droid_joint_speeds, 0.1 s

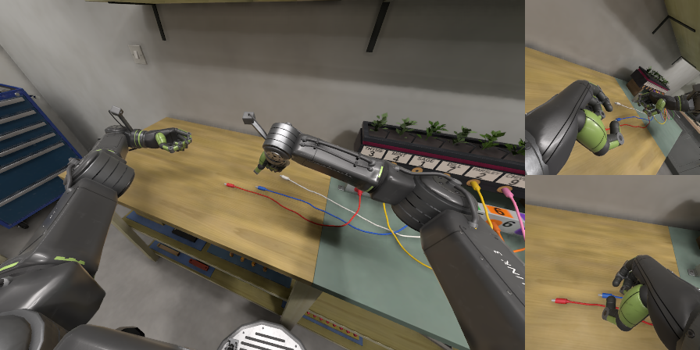R joints 83 7 -79 88 50 -83 112, 540 111 124, 4 48 -87, 92 -37 -16, 9, tips 17 30 106, 18 64 108, 6 44 74, -10 41 66, -22 39 60. L joints 80 38 -54 1 137 -110 -20, 544 374 175, -37 -90 -21, -93 38 -1, 9, tips 18 -30 106, 18 -64 108, 6 -43 74, -10 -40 66, -21 -39 59. Torso joints 392. Base. Camera 106 20 507, 72 14 -68, 20 -98 0

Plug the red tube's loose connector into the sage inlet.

[0.01, -0.53, -0.29, -0.65, -0.03, 0.52, -0.39, 0.90, 0.000, 0.000, 0.000, 0.000, 0.000, 0.000, 0.000, 0.000, 0.000, 0.000, 0.000, 0.000, 0.000, 0.000, 0.000, -0.03, 0.02, 0.01, 0.04, 0.01, 0.02, 0.01, 0.90, 0.000, 0.000, 0.000, 0.000, 0.000, 0.000, 0.000, 0.000, 0.000, 0.000, 0.000, 0.000, 0.000, 0.000, 0.000, 0.005, 0.000, 0.000, 0.00]
